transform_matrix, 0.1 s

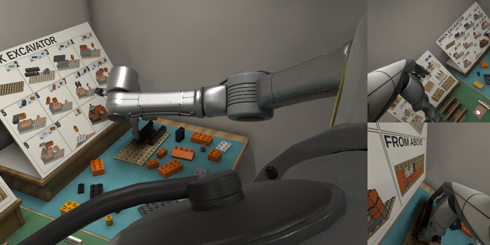R 772 -347 31, 0 -1 -100, 27 -96 1, 62, tips 10 -3 134, 16 102 136, 7 48 68, -11 46 60. L 607 185 370, 0 0 -100, -100 0 0, 104, tips 9 10 133, 25 -112 135, 6 -113 135, -11 -113 131. Base. Camera 87 282 581, 55 -67 -50, -77 -63 0
right matrix: 0.963 0.268 -0.003 0.772 0.268 -0.963 -0.010 -0.347 -0.006 0.009 -1.000 0.031; gripper: 0.062; thumb: 0.010 -0.003 0.134; index: 0.016 0.102 0.136; middle: 0.007 0.048 0.068; ring: -0.011 0.046 0.060
left matrix: 0.000 -1.000 -0.001 0.607 -1.000 0.000 0.000 0.185 0.000 0.001 -1.000 0.370; gripper: 0.104; thumb: 0.009 0.010 0.133; index: 0.025 -0.112 0.135; middle: 0.006 -0.113 0.135; ring: -0.011 -0.113 0.131
base: 0.000 0.000 0.000

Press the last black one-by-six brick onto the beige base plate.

right matrix: 0.963 0.269 -0.003 0.773 0.269 -0.963 -0.010 -0.348 -0.005 0.009 -1.000 0.028; gripper: 0.047; thumb: 0.011 0.039 0.132; index: 0.018 0.062 0.133; ring: -0.011 0.046 0.061
left matrix: 0.000 -1.000 -0.002 0.607 -1.000 0.000 0.000 0.185 0.000 0.002 -1.000 0.370
